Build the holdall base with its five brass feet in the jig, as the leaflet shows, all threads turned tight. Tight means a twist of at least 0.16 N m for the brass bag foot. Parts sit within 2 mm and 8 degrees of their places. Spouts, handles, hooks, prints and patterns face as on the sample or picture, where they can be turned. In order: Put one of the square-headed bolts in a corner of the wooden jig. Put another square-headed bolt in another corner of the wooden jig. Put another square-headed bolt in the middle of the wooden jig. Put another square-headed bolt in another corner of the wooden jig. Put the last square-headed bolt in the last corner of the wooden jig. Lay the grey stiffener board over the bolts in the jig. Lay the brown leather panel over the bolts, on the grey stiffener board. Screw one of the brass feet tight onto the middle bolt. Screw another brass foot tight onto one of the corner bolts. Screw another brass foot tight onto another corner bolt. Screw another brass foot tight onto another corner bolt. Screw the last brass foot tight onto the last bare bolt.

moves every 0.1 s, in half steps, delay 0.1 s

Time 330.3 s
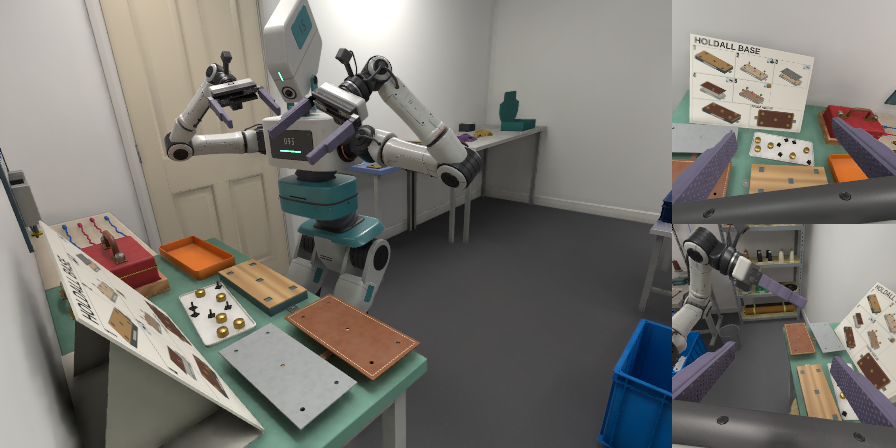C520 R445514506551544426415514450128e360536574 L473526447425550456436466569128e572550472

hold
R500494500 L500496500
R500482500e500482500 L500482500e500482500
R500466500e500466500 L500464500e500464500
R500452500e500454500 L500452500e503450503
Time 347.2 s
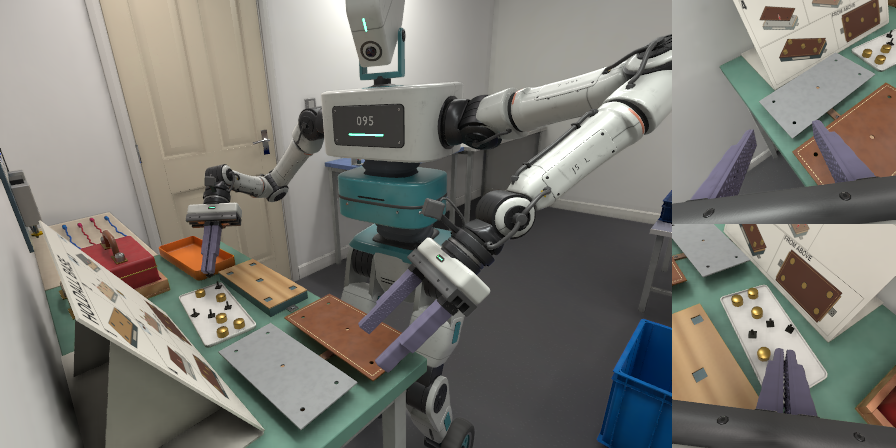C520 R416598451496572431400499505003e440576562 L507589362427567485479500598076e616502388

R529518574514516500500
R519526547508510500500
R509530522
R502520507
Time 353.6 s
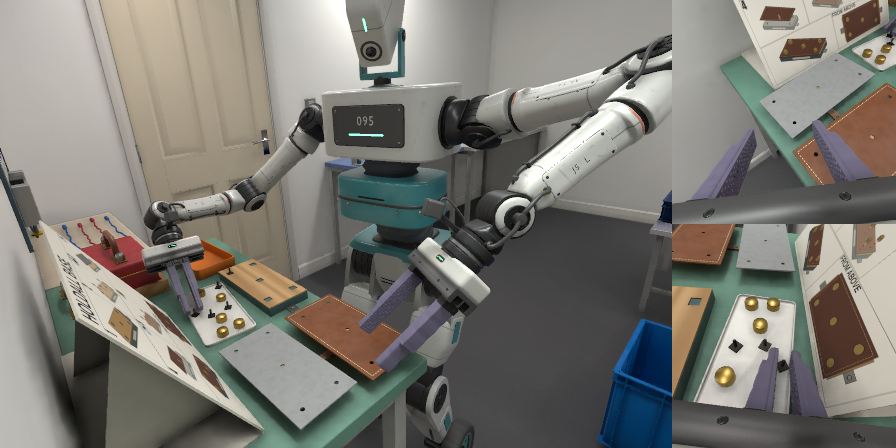C520 R413610425543565437417500444014e427573530 L507589362427567485479500598076e616502388

hold
hold
R500498500
R499486499
R500468500
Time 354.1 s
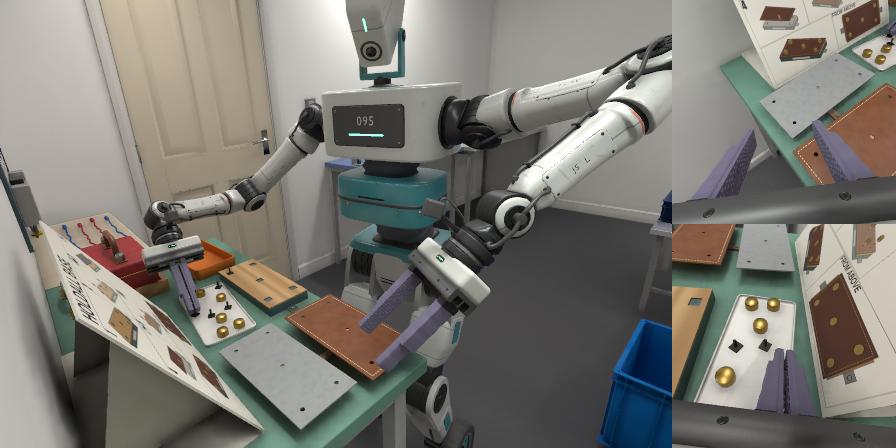C520 R413610425543565437417500444003e427573530 L507589362427567485479500598076e616502388

R506448511500502500500
R512440528501506501500
R523460554506512500500
R532484577508518500500e514498596
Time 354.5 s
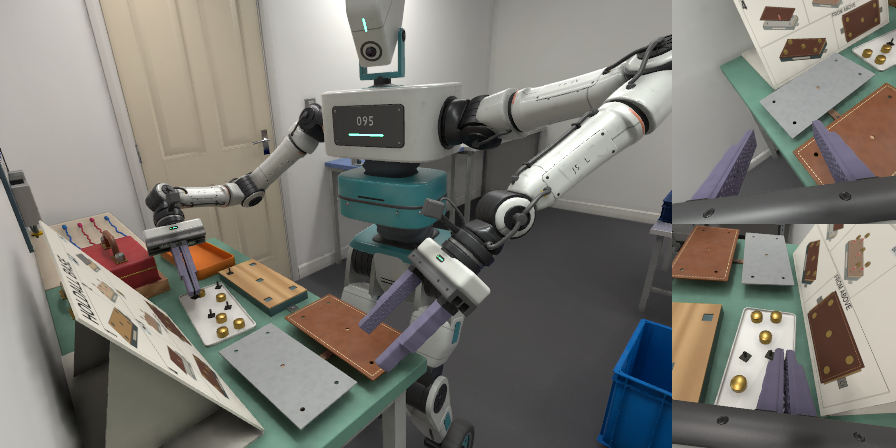C520 R415599429539566436415499447003e425571534 L507589362427567485479500598076e616502388

R538500588508520500500
R538502591510520501500
R538504591511520500500
R540504589510518498500e532462604
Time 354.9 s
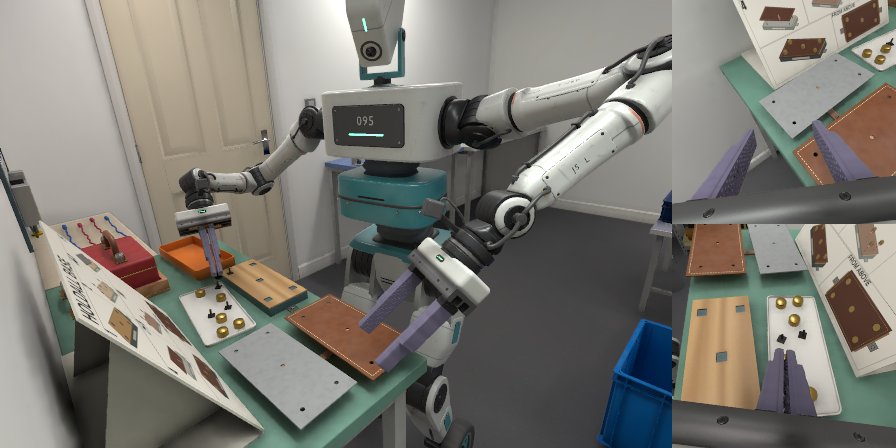C520 R423598448528571436408502461003e429568557 L507589362427567485479500598076e616502388

R540502586508518500500e543464595
R537502587510518501500e555474585
R534510581510518501500
R531518573508516500500
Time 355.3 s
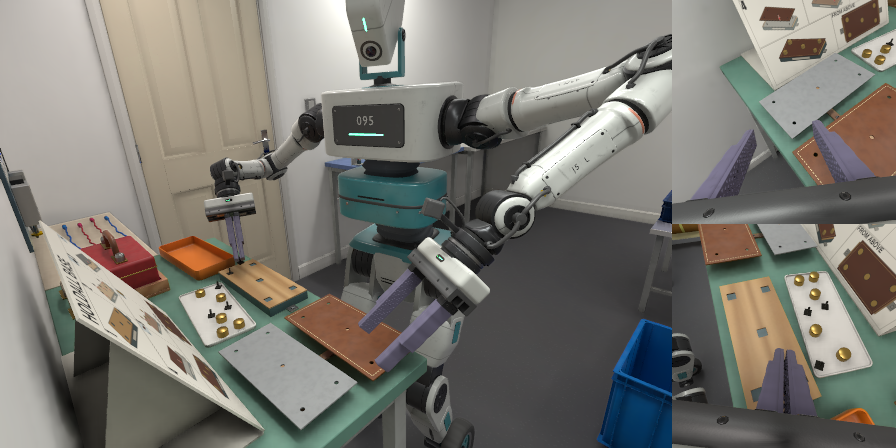C520 R432599467519575437403504475003e439560579 L507589362427567485479500598076e616502388

R519524550506510500500
R508530524504504501500
R502522507
hold
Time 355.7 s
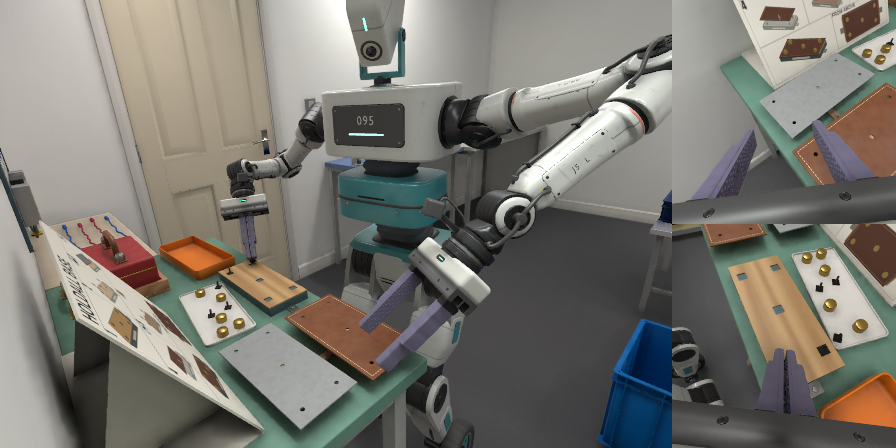C520 R436604476515578439402504482003e451562587 L507589362427567485479500598076e616502388

hold
hold
R499508499
R499512499500502497500
R498510496
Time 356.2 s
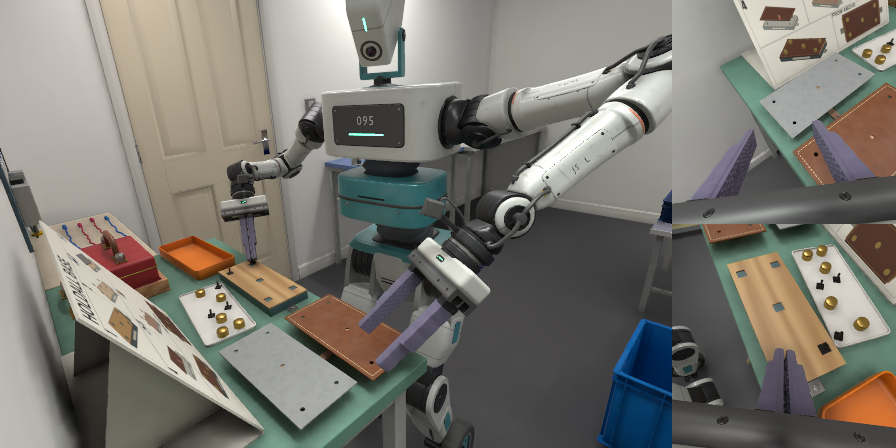C520 R435605476515578439402504482003e452562587 L507589362427567485479500598076e616502388

R498506493
R498506496496500502500
R500504497489500500500
R501504499482500502500
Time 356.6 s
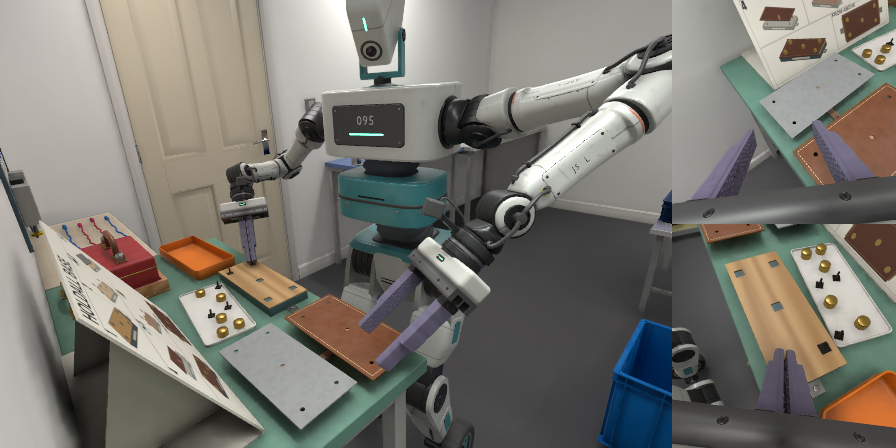C520 R435606476515577438402505482003e452563587 L507589362427567485479500598076e616502388

R500504500476500502500
R500504500480500501500
R500504500486500500500
R500504500
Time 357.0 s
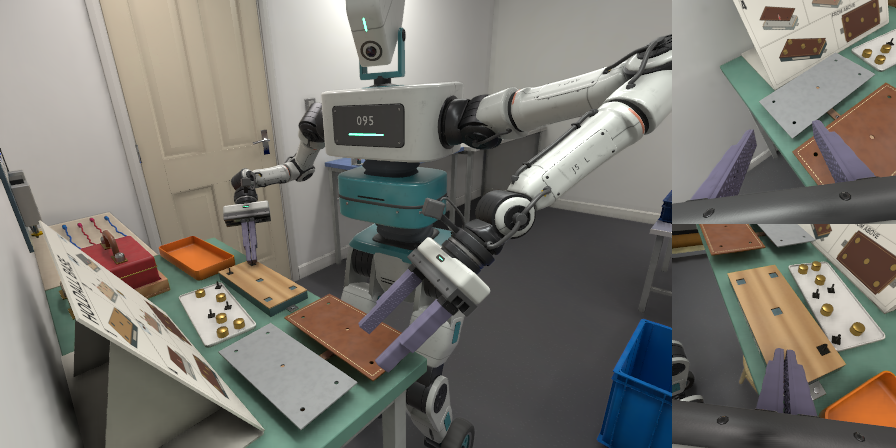C520 R435606476514567427402501482003e464566590 L507589362427567485479500598076e616502388

R499504501
hold
hold
R499504501501500501513
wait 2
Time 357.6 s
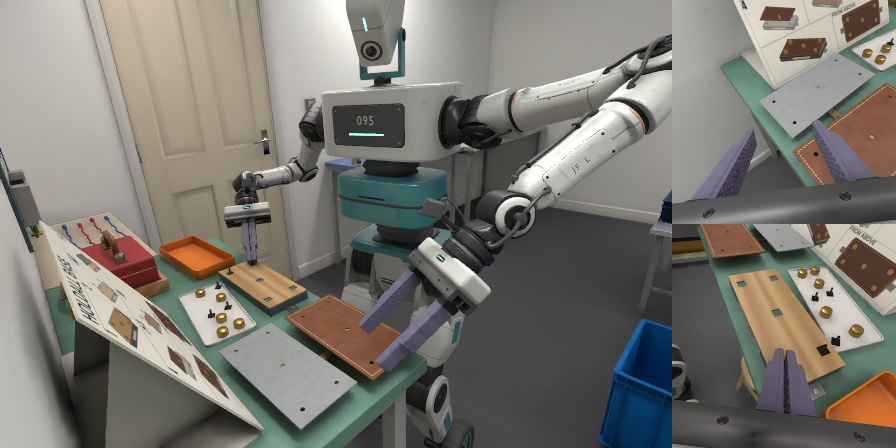C520 R435606476514564425402500482003e466567590 L507589362427567485479500598076e616502388

hold
R500502500500500500500
hold
R500494500
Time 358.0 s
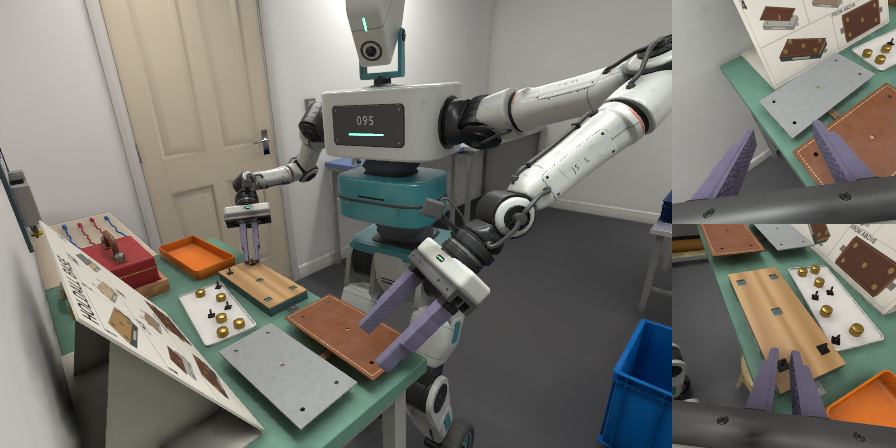C520 R435606476514565425402500482016e466567590 L507589362427567485479500598076e616502388

R500480500
R498466484500504500500
R496462458500510500500
R492470432500516500500
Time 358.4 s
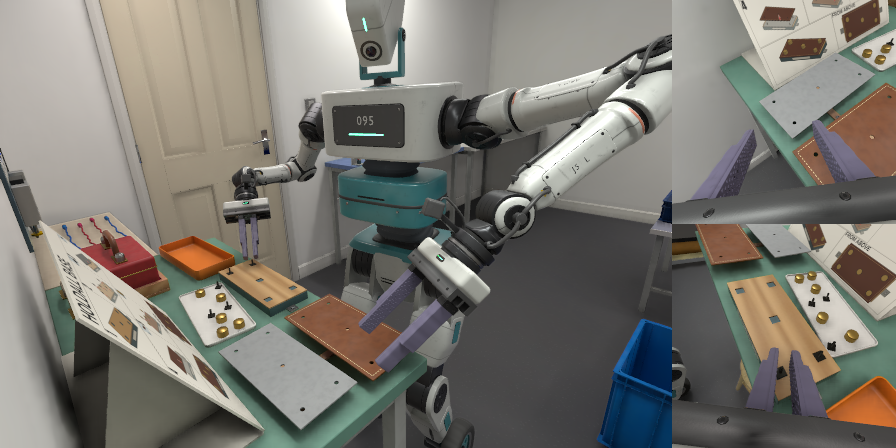C520 R435601474512565425401500484016e465566590 L507589362427567485479500598076e616502388

R490486414500522500500
R488498407497524500500
R490502408497524500500
R492500424500520500500
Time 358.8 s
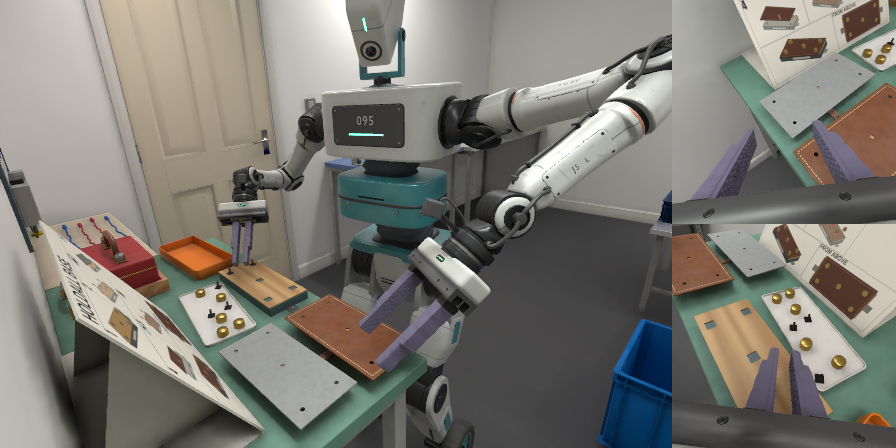C520 R432599455501564423400500500016e453572579 L507589362427567484479500598076e616502388

R494498445500514500500
R498500468499508499500
hold
hold
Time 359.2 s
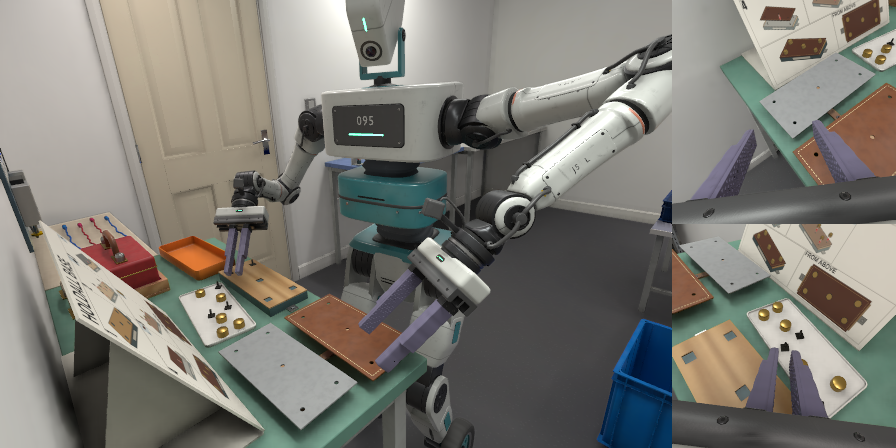C520 R431598445494564424400501509016e450580566 L507589362427567485479500598076e616502388

R500500500
hold
R498504493
R497508483500500503500
R495514465
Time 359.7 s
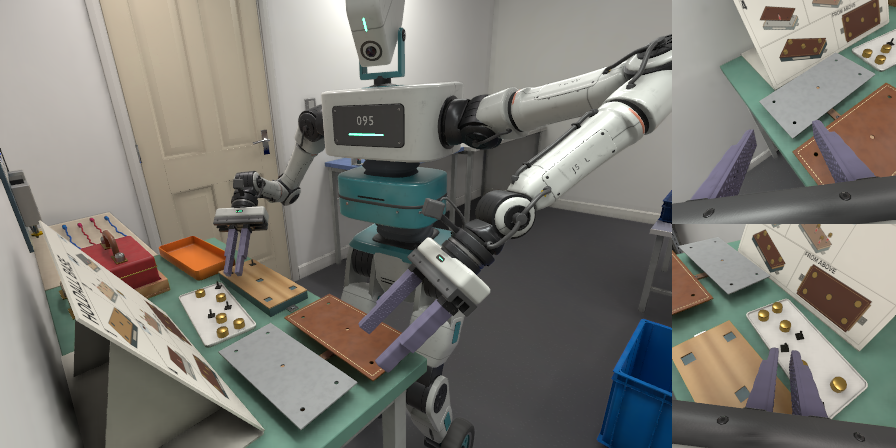C520 R431599445494564424400501509016e450581565 L507589362427567485479500598076e616502388

R493522446
R492530444
R496534455
R498534470
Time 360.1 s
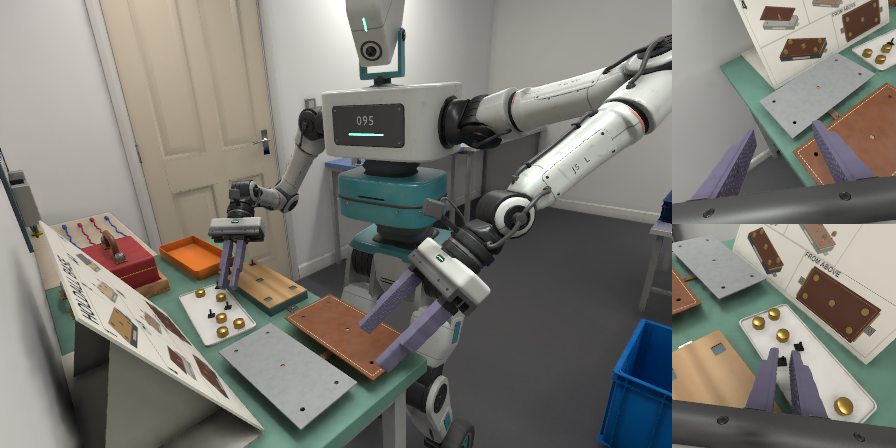C520 R430604435493564424400500509016e449585556 L507589362427567485479500598076e616502388

R498530484
R498522496
hold
hold
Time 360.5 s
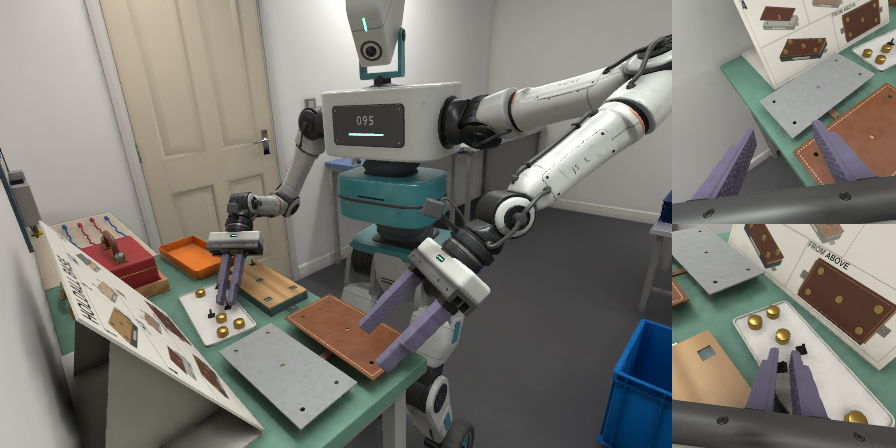C520 R429610430493564424400500509016e450587552 L507589362427567485479500598076e616502388

hold
R500500500501500501484
hold
hold
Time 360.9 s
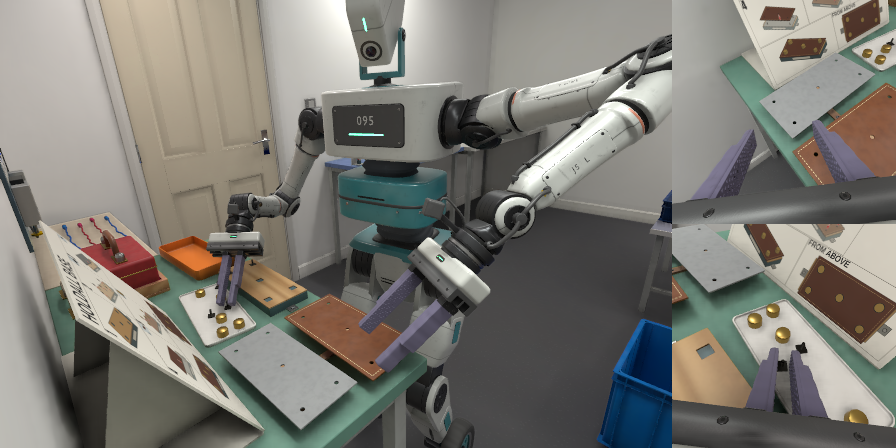C520 R429610430493564424400499509014e450587552 L507589362427567485479500598076e616502388

hold
R500492500
R500476500
R504458504501496499500
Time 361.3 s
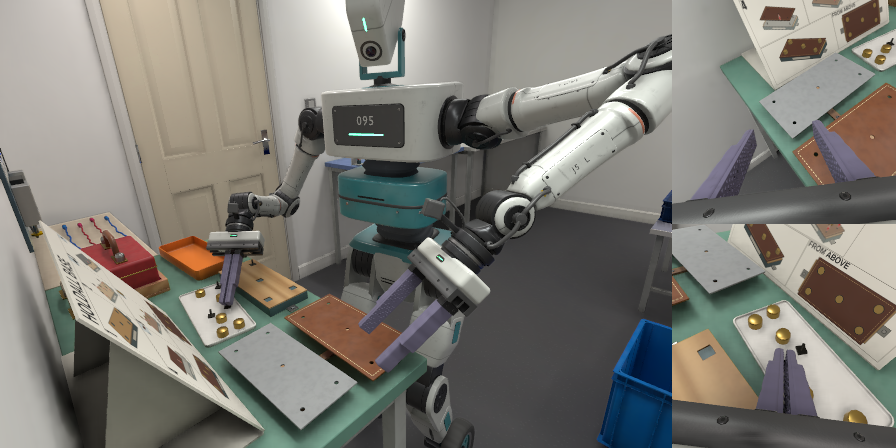C520 R429609430493564424400499509003e450587552 L507589362427567485479500598076e616502388

R512444514503488497500
R519450526506480497500
R527474536508470497500
R532492541511466497500
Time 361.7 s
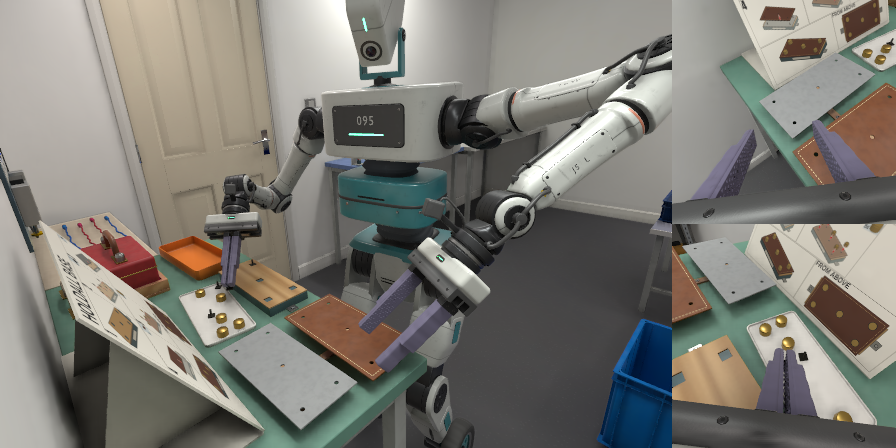C520 R432599435502567426400500498003e444583553 L507589362427567485479500598076e616502388

R532500541513464495500e472472518
R532502541511464494500
R533502544511464494500
R530504544511466497500
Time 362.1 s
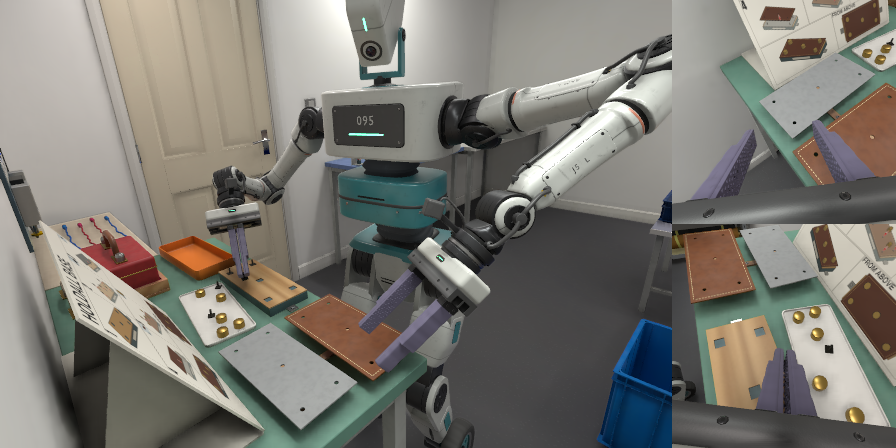C520 R440599444523572435404505472003e437576557 L507589362427567485479500598076e616502388

R528508543510468495500
R522518535508476497500
R513530521504486498500
R507528510503494500500
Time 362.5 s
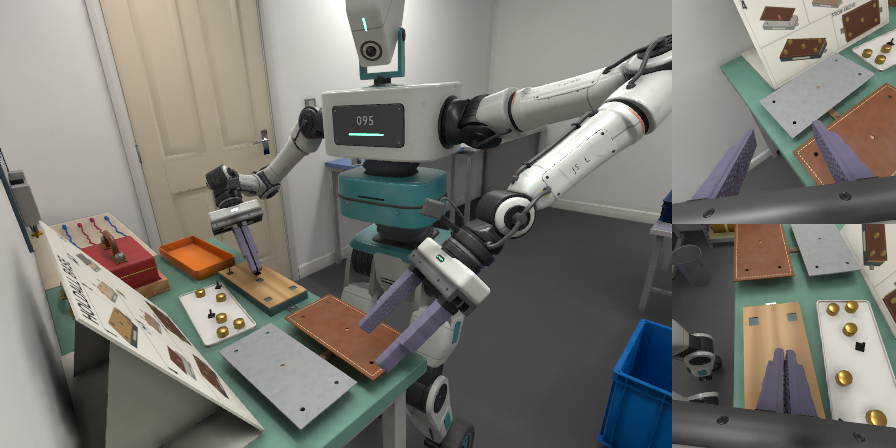C520 R445601452537575446412509453003e434572559 L507589362427567485479500598076e616502388

R503514503
hold
R500500500
hold
R499504501499500499500
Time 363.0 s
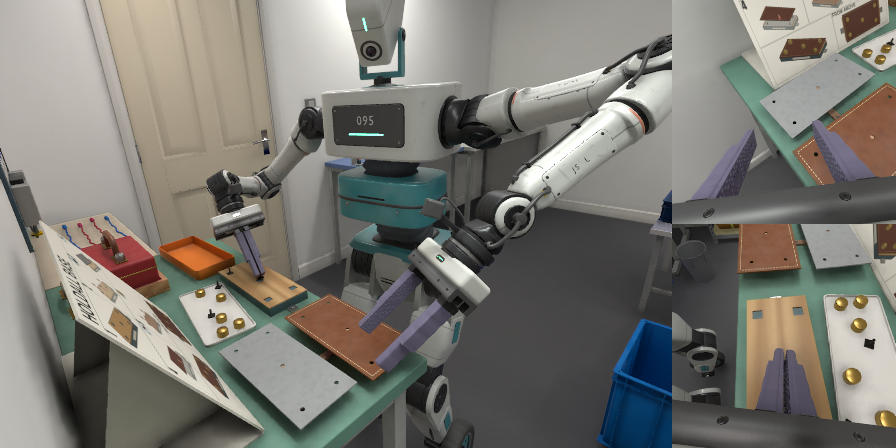C520 R446604453538576447413510452003e435572559 L507589362427567485479500598076e616502388

R497510500
R499510499
R500506494
R500504494497500500500
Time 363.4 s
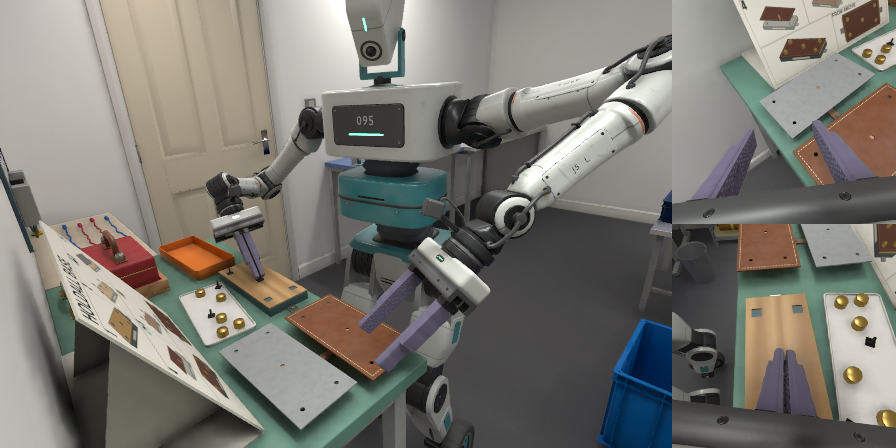C520 R445605452539575446413510452003e435573560 L507589362427567485479500598076e616502388

R500504497492500500500
R500502500484500502500
R500502500479500502500
R500500500479500502500
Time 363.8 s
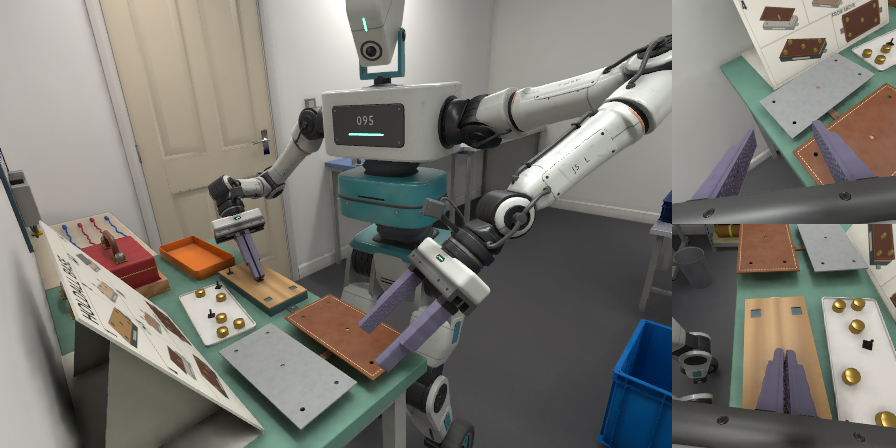C520 R445606452538571440413505451003e438573563 L507589362427567485479500598076e616502388

R500500500483500501500
R500500500489500500500
R501502501
hold
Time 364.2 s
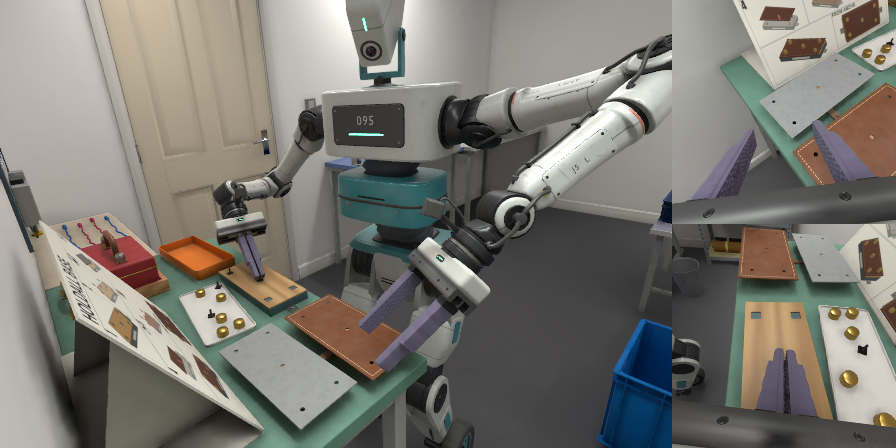C520 R445606453538564433413499451003e443574568 L507589362427567485479500598076e616502388

hold
R500502500501500499513
hold
hold
hold
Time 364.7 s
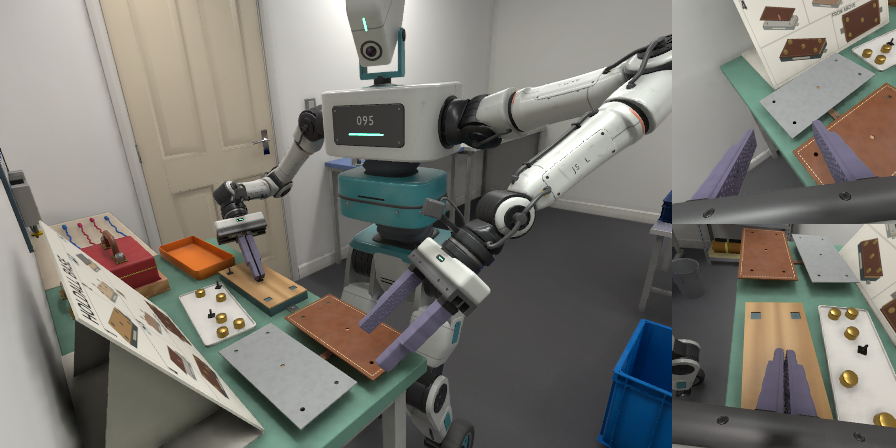C520 R445606453538564433413500451003e443574568 L507589362427567485479500598076e616502388

hold
hold
R501498501
R501486501
R499474499
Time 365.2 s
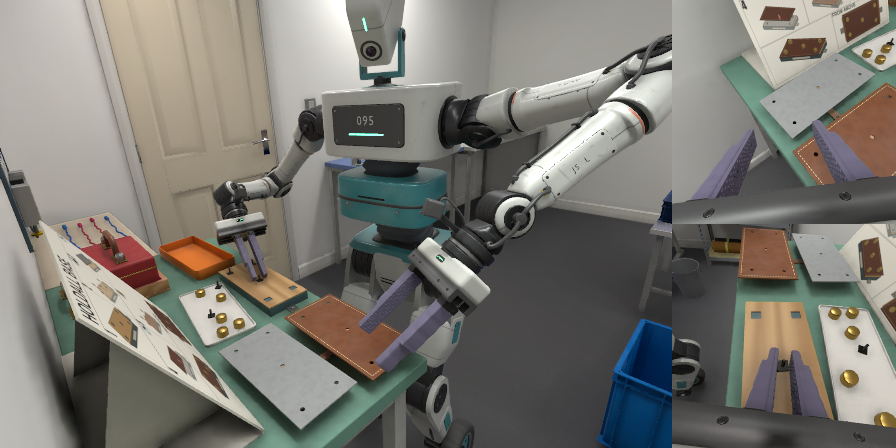C520 R445606453538564433413500451016e443574569 L507589362427567485479500598076e616502388

R487464491500510500500
R477464481500520500500e497504494
R469478474500528500500
R464492471500532500500
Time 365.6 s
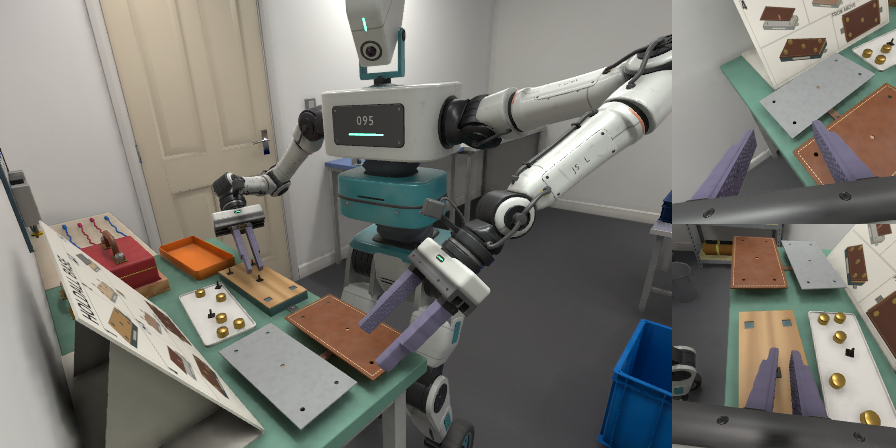C520 R443599451533564430410500457016e442573568 L507589362427567485479500598076e616502388

R462500470500534500500
R462502470500534500500
R462500470500534500500
R461500472500534500500
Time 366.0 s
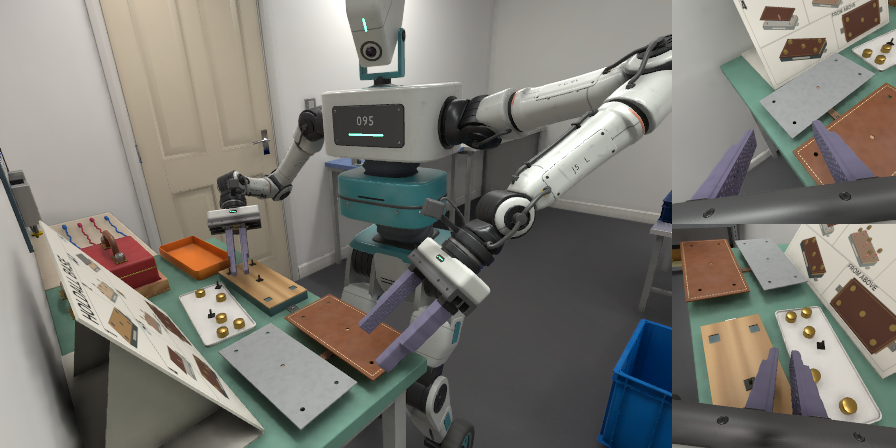C520 R435599445515564425402500481016e443577565 L507589362427567485479500598076e616502388

R464502474500532500500
R467500477499528501500
R477500484500522500500
R484500491500514500500
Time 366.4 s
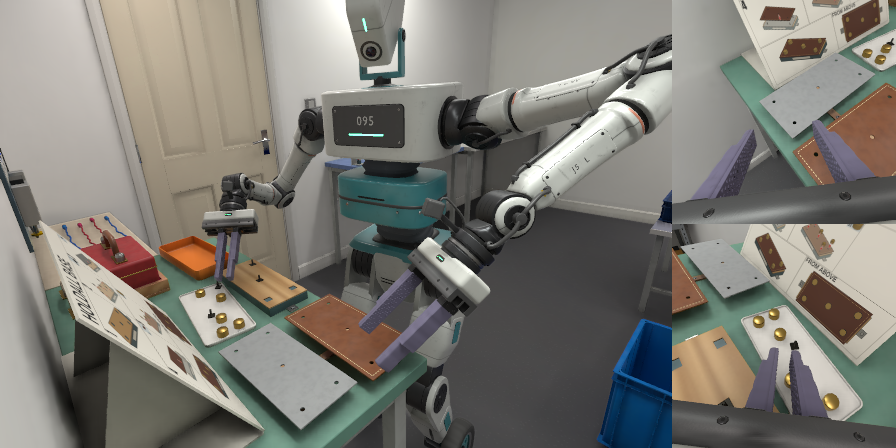C520 R427599439497564423400500504016e446582559 L507589362427567485479500598076e616502388

R491500495
R499500499500502500500
hold
hold
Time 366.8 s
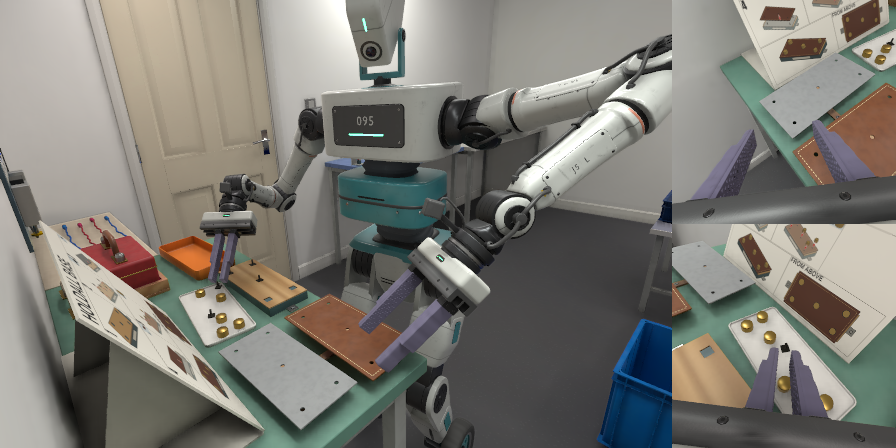C520 R425598438492564423401500511016e447584557 L507589362427567485479500598076e616502388

R497506489
R495512473501500501500
R491520454
R491526442
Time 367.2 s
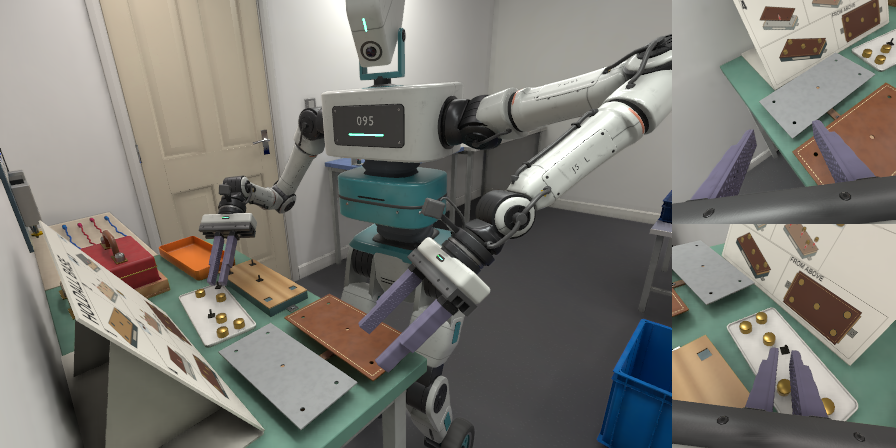C520 R424600435492564424401500511016e446585554 L507589362427567485479500598076e616502388

R491532448
R493536463
R497532480
R498526493
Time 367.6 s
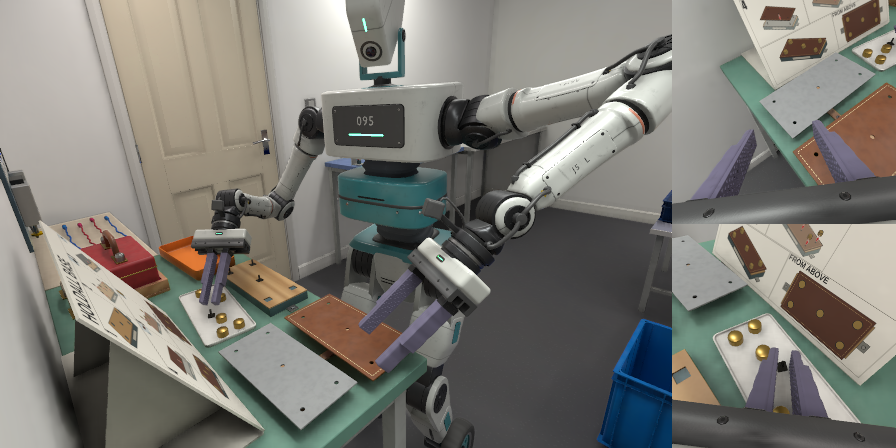C520 R422606424492564424401500511016e446587544 L507589362427567485479500598076e616502388

R500516497
hold
hold
hold
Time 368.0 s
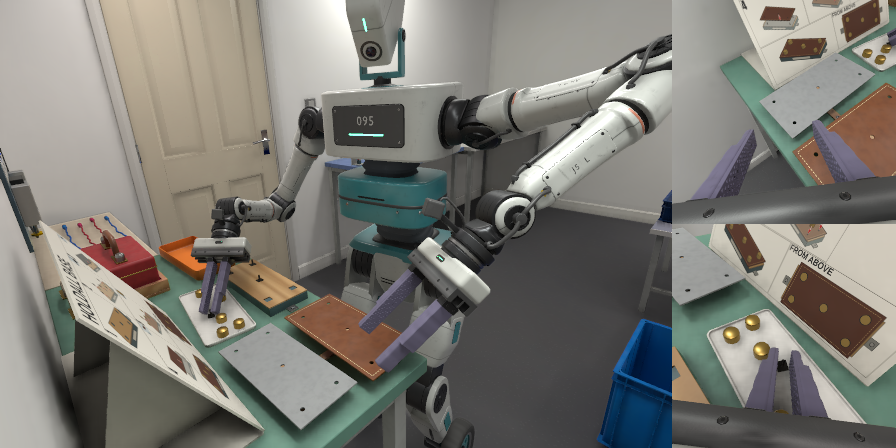C520 R422610423491564424401500511016e447588544 L507589362427567485479500598076e616502388

R501498501500500500484
hold
R500500500
hold
hold
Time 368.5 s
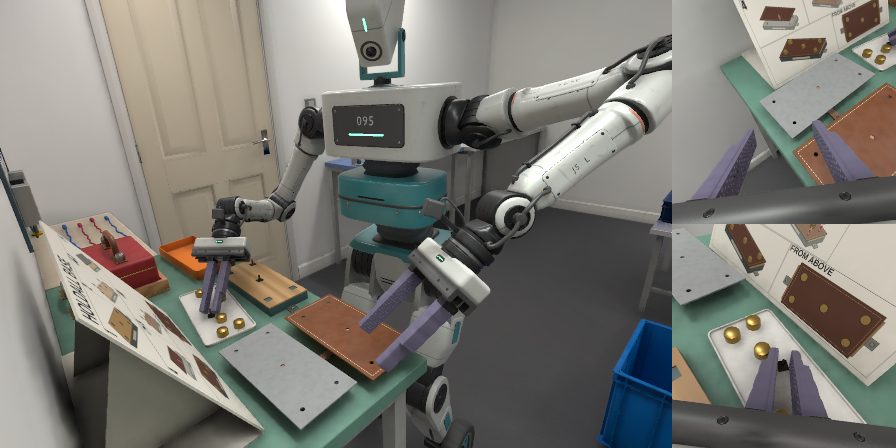C520 R422610423491564424401500511010e447588544 L507589362427567485479500598076e616502388

hold
R500490500
R500474500
R510456501503496500500
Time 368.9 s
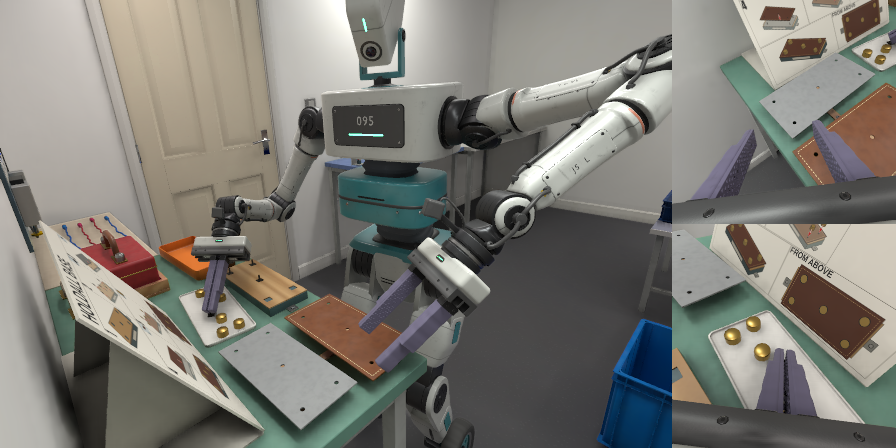C520 R422609423491564424401500511003e447588544 L507589362427567485479500598076e616502388

R528442505506488500500
R550450508508478497500
R570476513511470497500e477488487
R580496514513466495500e484492485
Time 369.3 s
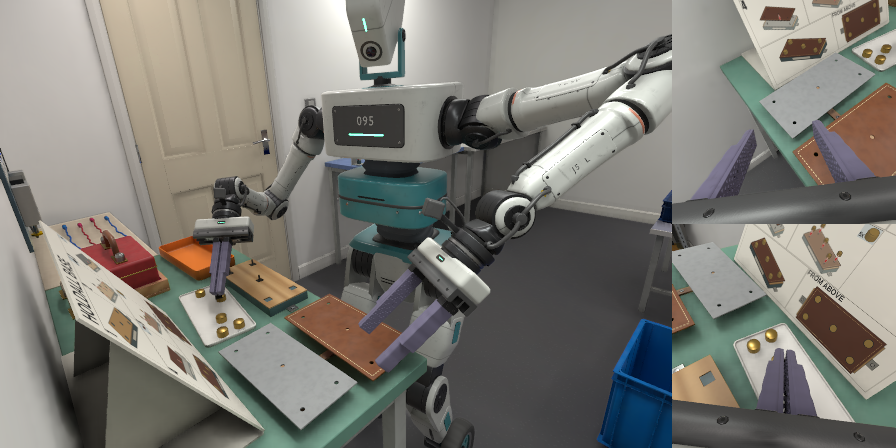C520 R430598424501568427400501500003e442585541 L507589362427567485479500598076e616502388

R584504516514464494500e485490484
R581506516515464495500e485490481
R577510517514466497500e489494476
R561518514511474497500
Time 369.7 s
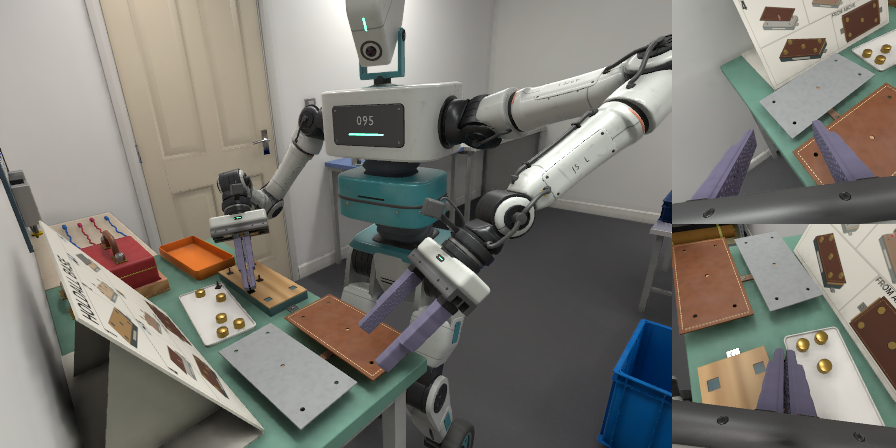C520 R448599428521575437404505474003e438583538 L507589362427567485479500598076e616502388

R534528507506486497500
R514528502
hold
hold
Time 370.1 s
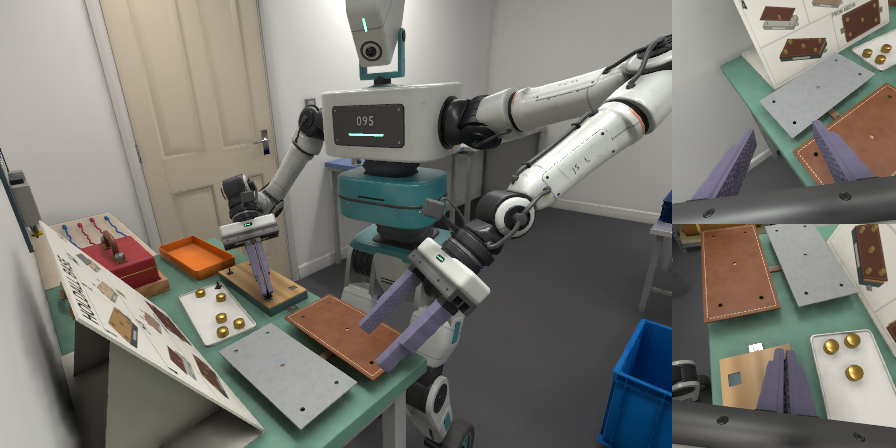C520 R455604429528577442407508465003e439584536 L507589362427567485479500598076e616502388

R500500500
hold
R500504500
R499508499
R497510497
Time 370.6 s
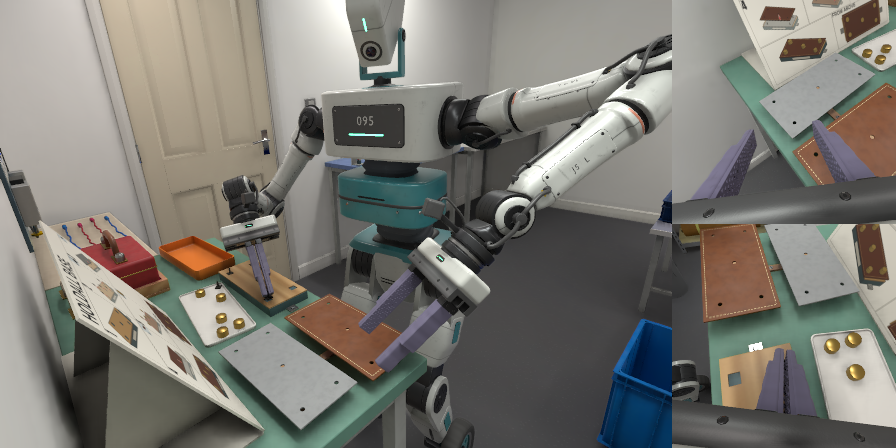C520 R455605429528577442407507465003e439584537 L507589362427567485479500598076e616502388

R498508496
R500506494497500500500
R501504496493500502500
R500504497486500500500
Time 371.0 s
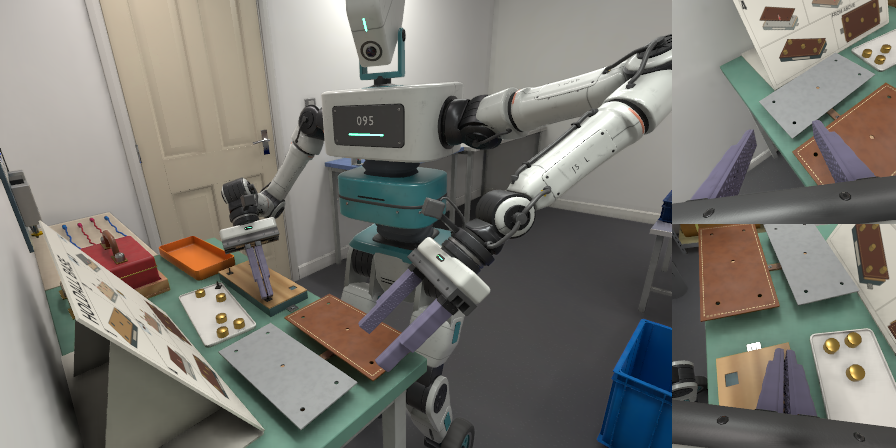C520 R454606429528576441407507465003e440584537 L507589362427567485479500598076e616502388

R500504500479500499500
R500504500477500501500
R500502500483500501500
R500502500490500502500
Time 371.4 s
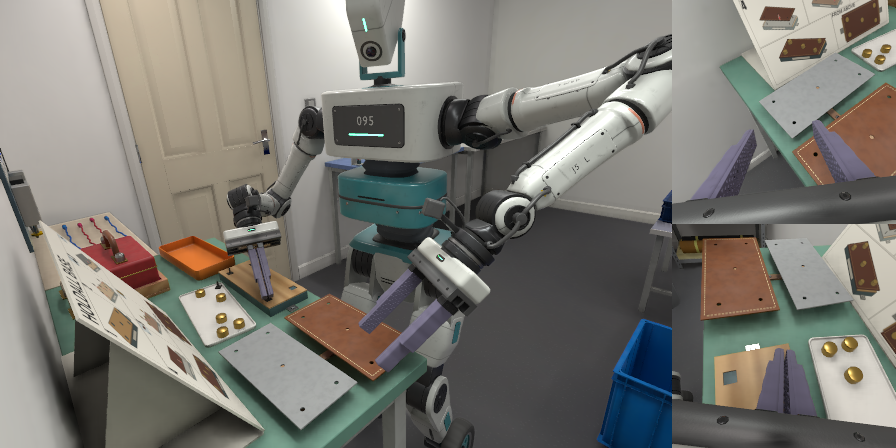C520 R454606429527566430407501464003e444585546 L507589362427567485479500598076e616502388

R500504500
R500504500
hold
hold
R500504500500500500513
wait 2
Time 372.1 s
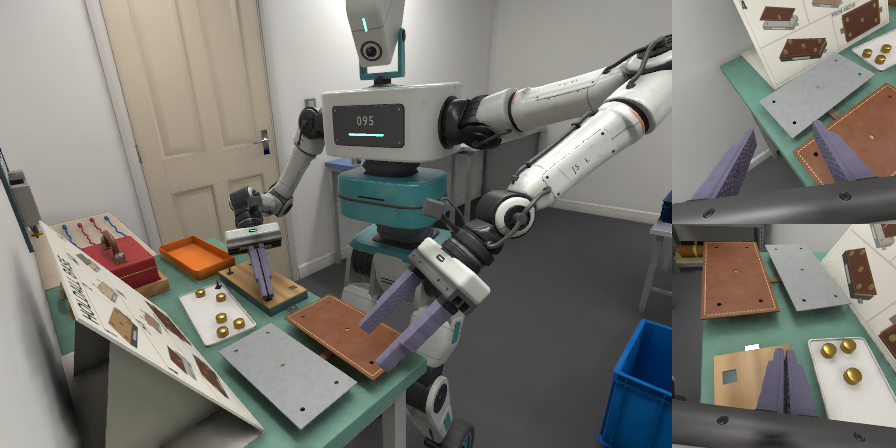C520 R454606429527564428407499464003e445585549 L507589362427567485479500598076e616502388

hold
hold
R501502501
R501494501
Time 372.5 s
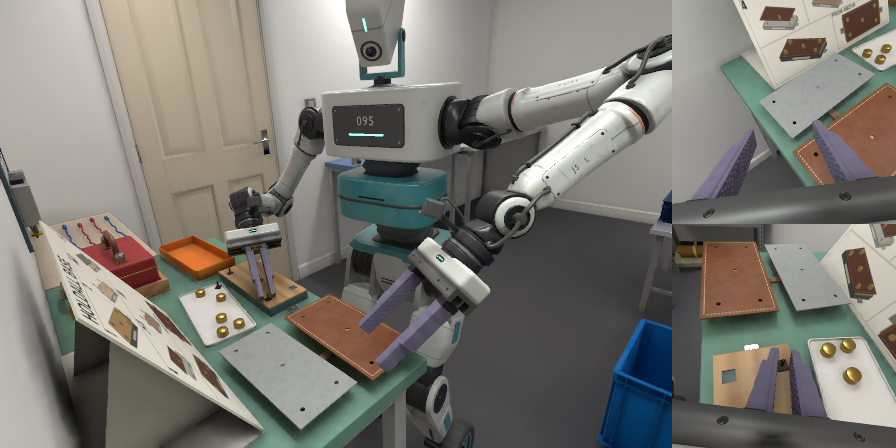C520 R454606429527564428407499464016e445585549 L507589362427567485479500598076e616502388

R501480501
R489466509503504500500
R473460526506514500500
R455466545508522500500
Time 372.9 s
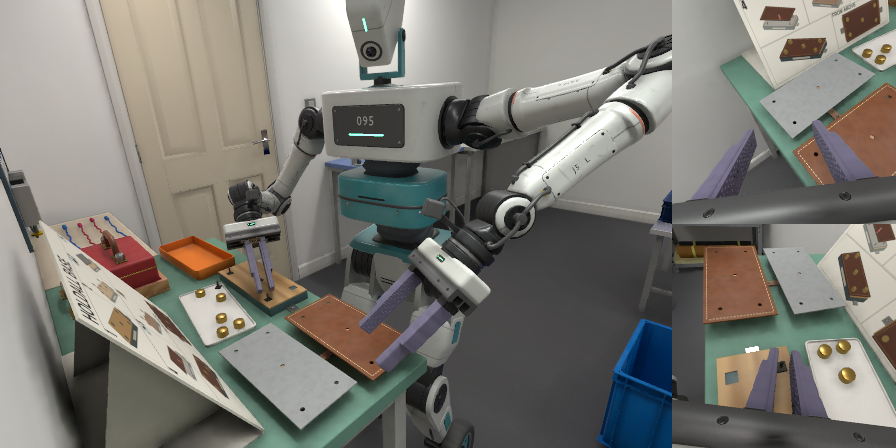C520 R453601431525565429406500467016e443584548 L507589362427567485479500598076e616502388

R441482560513528501500e496482545
R436494566513532501500
R434496567513534501500
R433496569513532501500
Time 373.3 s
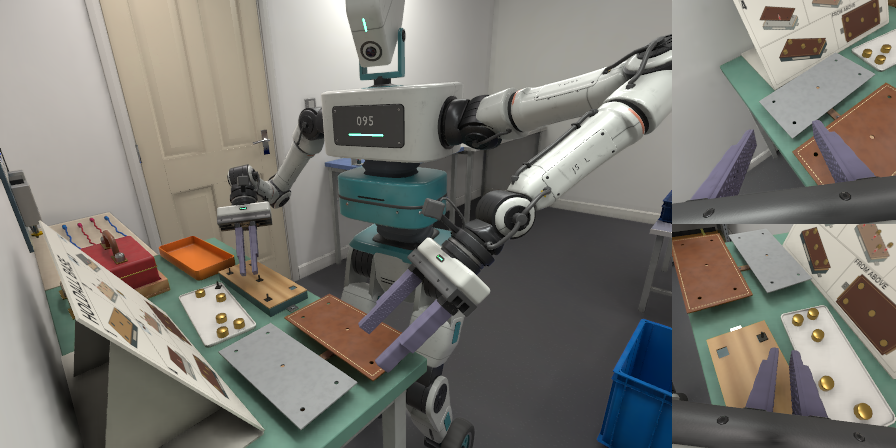C520 R440597444509571431401502488016e442580558 L507589362427567485479500598076e616502388

R433496569513532501500
R436498566516532501500
R440496561513530501500e505486527
R451498553510524501500
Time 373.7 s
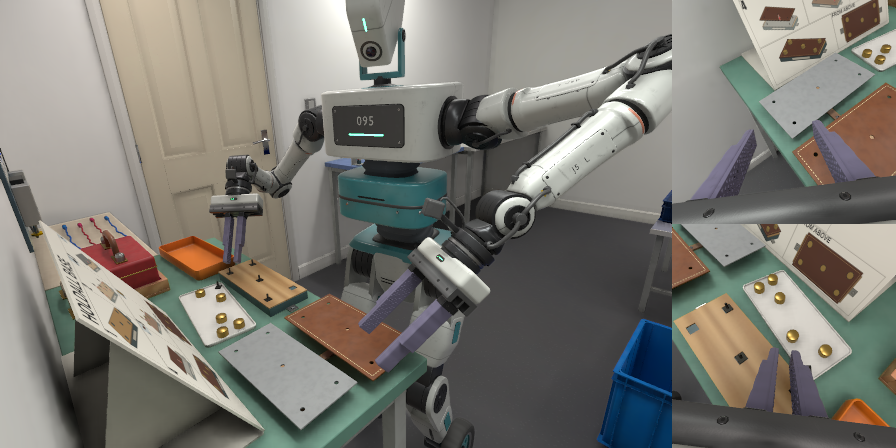C520 R426596459493578438401501512016e443574568 L507589362427567485479500598076e616502388

R464500538507518501500
R479498522504510501500
R492498509503504500500
hold
